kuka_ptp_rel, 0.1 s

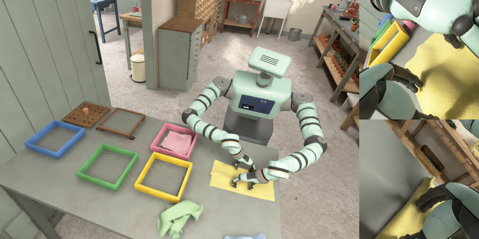R joints 87 42 -54 88 121 -83 -10, 555 -4 26, -1 0 -100, -5 100 0, 52, tips 12 7 104, 18 72 105, 3 71 105. L joints 96 33 -60 57 127 -81 -24, 653 3 27, 0 0 -100, -7 100 0, 52, tips 13 -7 105, 18 -71 106, 4 -71 106. Torso joints 112. Base. Camera 1279 -128 858, -74 -22 -63, -32 95 4

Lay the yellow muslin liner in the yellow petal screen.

R: PTP_REL {A1 0.06, A2 -0.11, A3 0.00, A4 -0.34, A5 0.33, A6 -0.23, A7 -0.24}
R: GRIP(52.1)
L: GRIP(52.0)
